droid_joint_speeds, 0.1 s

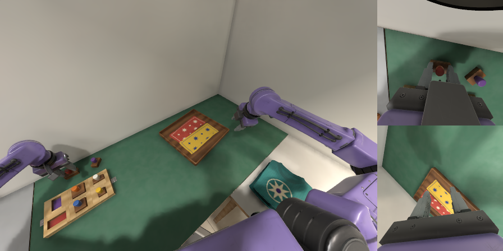R joints 129 92 62 125 -70 -98 -14, 466 -385 185, 41 -5 -91, -89 20 -41, 49. L joints 79 68 93 87 -74 -89 67, 558 437 39, 16 6 -99, 34 -94 0, 36. Torso joints 680. Base. Camera 127 -25 618, 66 -22 -72, -32 -95 0

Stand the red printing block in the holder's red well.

[0.00, -0.01, 0.00, 0.00, 0.00, 0.00, 0.00, 0.48, -0.01, 0.02, 0.00, 0.01, -0.02, 0.06, -0.02, 0.62, 0.000, 0.000, 0.000, 0.00]
